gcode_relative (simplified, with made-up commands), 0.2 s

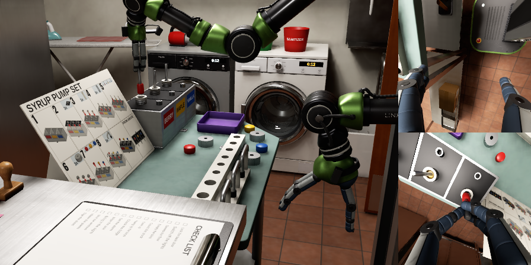R 714 -240 1058, 0 0 -100, -53 85 0, 0, tips 0 -7 145, 12 2 146, -12 5 146. L 130 219 846, 25 0 -97, -97 3 -25, 126, tips 0 75 145, 12 -74 147, -12 -74 147. Base. Camera 181 1076 1340, 23 -91 -34, -97 -24 -1

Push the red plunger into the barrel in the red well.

T1 G91 G1 X-0.8 Y-0.1 Z1.1 A0.0 B0.0 C0.0 S0.4
